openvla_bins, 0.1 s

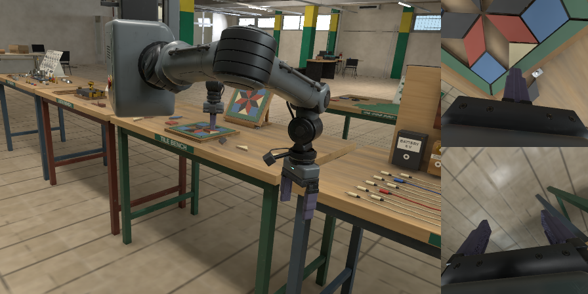R 199 153 897, -4 95 30, -36 -29 88, 94. L -37 -97 1658, -4 95 29, 99 8 -10, 0. Base. Camera 460, 5 -95 -30

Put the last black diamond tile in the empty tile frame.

128 128 128 128 128 128 255 134 129 120 128 136 131 109 128 128 128
